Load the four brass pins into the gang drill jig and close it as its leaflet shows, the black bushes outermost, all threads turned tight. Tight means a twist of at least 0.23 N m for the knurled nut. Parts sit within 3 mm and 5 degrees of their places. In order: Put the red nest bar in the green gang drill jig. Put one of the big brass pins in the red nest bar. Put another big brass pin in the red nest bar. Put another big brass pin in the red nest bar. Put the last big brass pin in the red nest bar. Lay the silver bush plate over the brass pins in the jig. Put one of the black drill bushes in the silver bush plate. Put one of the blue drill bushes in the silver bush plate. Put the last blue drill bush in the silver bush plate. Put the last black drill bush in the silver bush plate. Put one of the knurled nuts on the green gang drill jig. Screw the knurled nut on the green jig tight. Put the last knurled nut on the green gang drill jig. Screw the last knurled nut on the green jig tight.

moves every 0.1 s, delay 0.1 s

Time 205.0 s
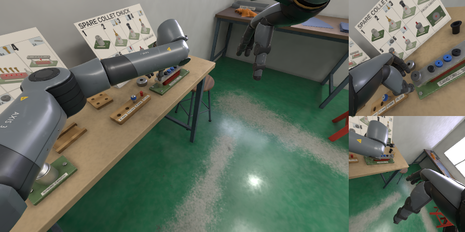C546 R544549341501600499506501600096t517487622i529606623m506607625r482607621e611544280 L479596397500600501582500442031t516477623i526429624m506429624r487460567e436556317

R503501500 L526501530499500500500t501501500i500501500e557488500
L508500529e543487498
R503500499 L488498521i500502500
L476499501
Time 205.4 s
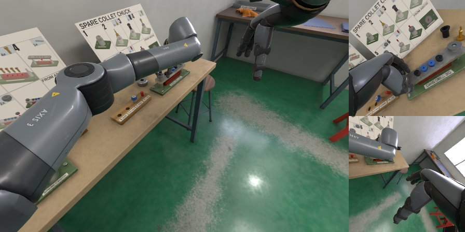C546 R544550340501600499507501600096t517487622i529606623m506607625r482607621e611544279 L484597406499600499582500443033t517477623i526429625m506427625r487460567e452552317

R497499500 L473500481
L478500471
L494500472t495494500
R498499500 L515500480t497492499
